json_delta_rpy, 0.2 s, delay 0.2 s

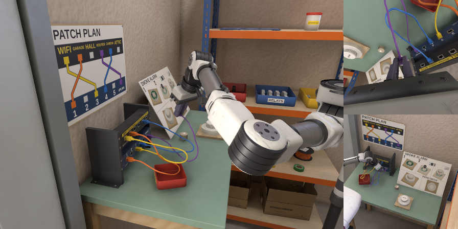R 734 -48 1092, 38 -22 -90, 49 87 -1, 12. Camera 476 733 1407, 32 -87 -37, -94 -35 0

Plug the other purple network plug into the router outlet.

{"arm": {"position": {"x": 20.8, "y": 27.6, "z": -10.7}, "rotation": {"roll": 0.0, "pitch": -0.4, "yaw": 10.8}, "grip": 0.00}}
